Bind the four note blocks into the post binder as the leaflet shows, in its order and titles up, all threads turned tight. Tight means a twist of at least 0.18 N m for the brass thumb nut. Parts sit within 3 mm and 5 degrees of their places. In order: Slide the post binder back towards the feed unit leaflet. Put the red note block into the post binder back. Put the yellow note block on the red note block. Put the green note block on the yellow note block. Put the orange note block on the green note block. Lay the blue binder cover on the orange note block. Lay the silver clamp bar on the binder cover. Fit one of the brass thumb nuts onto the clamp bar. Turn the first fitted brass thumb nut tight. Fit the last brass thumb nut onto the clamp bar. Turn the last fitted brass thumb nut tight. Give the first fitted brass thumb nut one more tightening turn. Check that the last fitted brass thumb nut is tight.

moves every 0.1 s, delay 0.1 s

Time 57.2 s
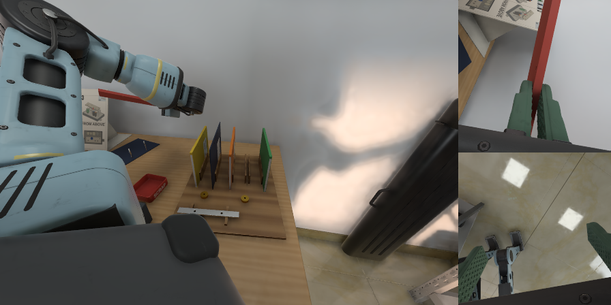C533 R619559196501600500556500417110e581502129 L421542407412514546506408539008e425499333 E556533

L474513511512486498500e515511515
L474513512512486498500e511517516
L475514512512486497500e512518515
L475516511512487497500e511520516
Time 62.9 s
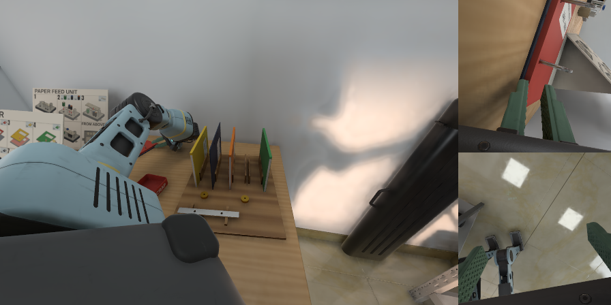C533 R619559196501600500556500417110e581502129 L404598419407537506463407502016e437537352 E556533

L500482500500500500540
L501464500499501499500e483481494
L507456498496503498500
L512458497493506497500
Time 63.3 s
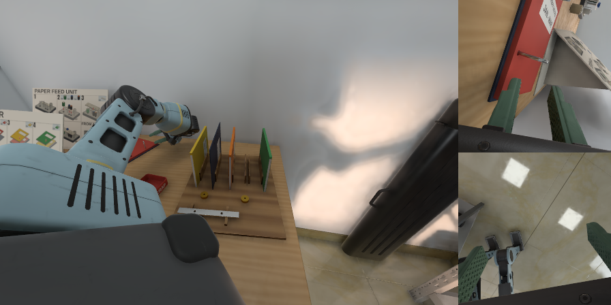C533 R619559196501600500556500417110e581502129 L405588419408538507462408504038e434533351 E556533

L518469496490509496500
L521484495488511495500
L523494494487511494500
L524497494487511493500
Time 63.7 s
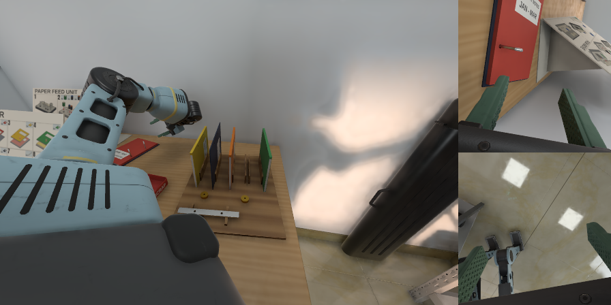C533 R619559196501600500556500417110e581502129 L415576417413548514457414527056e427522346 E556533

L524498494487512494500
L523498494487512494500
L523497494487512494500
L523497493487512494500
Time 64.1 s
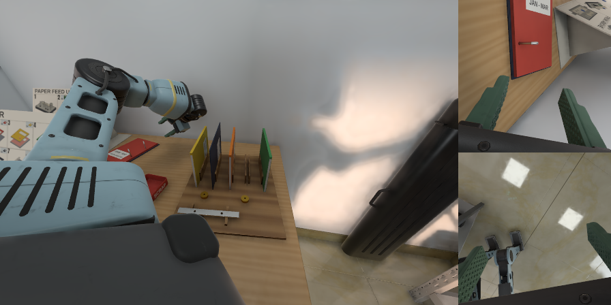C533 R619559196501600500556500417110e581502129 L425575414422559520457426551056e426518344 E556533

L523496492487512494500
L523495491487513494500
L522494491488514495500e493497496
L521494491489514496500
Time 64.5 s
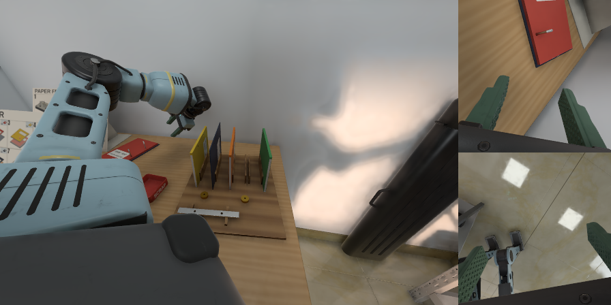C533 R619559196501600500556500417110e581502129 L435573410431569523464441572056e423515342 E556533

L521494490489514496500
L521493489489515496500
L520492489490516496500
L520492489490516497500
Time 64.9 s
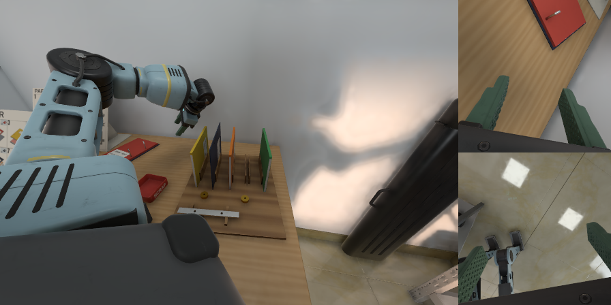C533 R619559196501600500556500417110e581502129 L444570406442577526480455587056e421513340 E556533

L519492488491516497500
L518492487491516497500
L517492487491516498500
L517491487491516498500
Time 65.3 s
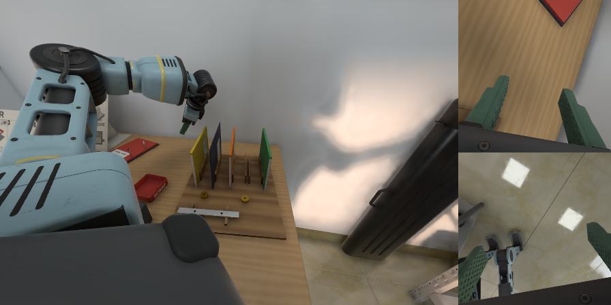C533 R619559196501600500556500417110e581502129 L452566401450582529499467594056e419512339 E556533

L517491486492517498500
L516491485493517498500
L514491485493517499500
L514491484493518499500
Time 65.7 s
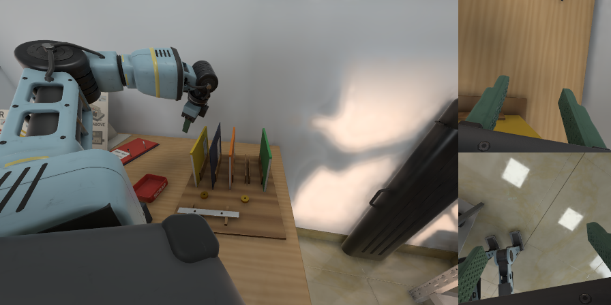C533 R619559196501600500556500417110e581502129 L460562394462587531526478594056e416510336 E556533

L514491484494518499500
L513491484494518499500
L512490483494518500500e493504498
L511490483495518500500e493504498
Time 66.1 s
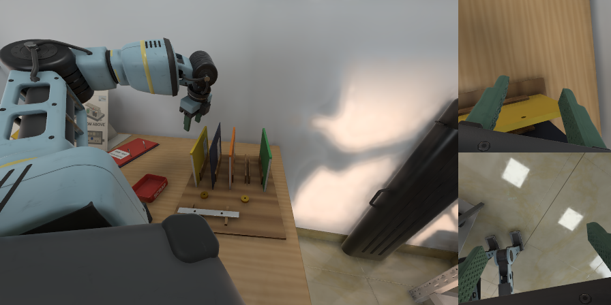C533 R619559196501600500556500417110e581502129 L465558388470590533549485586056e413510335 E556533

L510492483495518500500
L510492482496518500500
L510492482496518501500
L509492481496518501500e495491491
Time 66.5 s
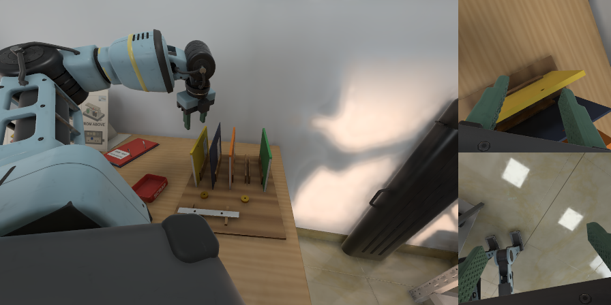C533 R619559196501600500556500417110e581502129 L470554379481592534573490567056e409512333 E556533

L508493481497518501500e494489489
L507492481497519501500
L507493481497519501500
L506494481498518501500
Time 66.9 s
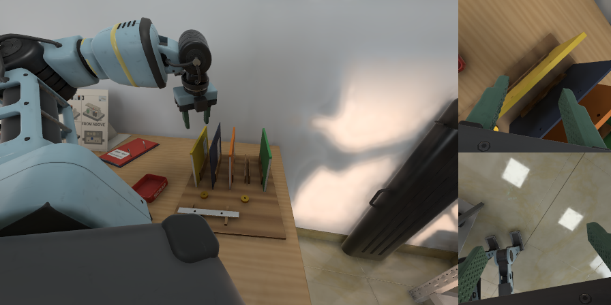C533 R619559196501600500556500417110e581502129 L474550370489593535590494544056e407510330 E556533

L506494480498518502500
L505494479498519502500
L505495479499519502500
L504496480499518502500
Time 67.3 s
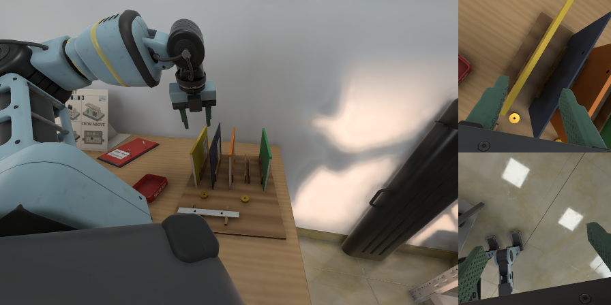C533 R619559196501600500556500417110e581502129 L476548361497593536599497516056e404512329 E556533

L504499480498518502500
L505504481498518502500
L503514487499512501500
L501522494500505500500
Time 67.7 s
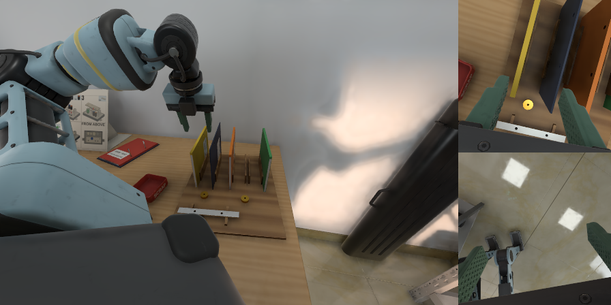C533 R619559196501600500556500417110e581502129 L478550353503594534600500492056e402517330 E556533

L501517498500502500500
hold
L500501500
hold
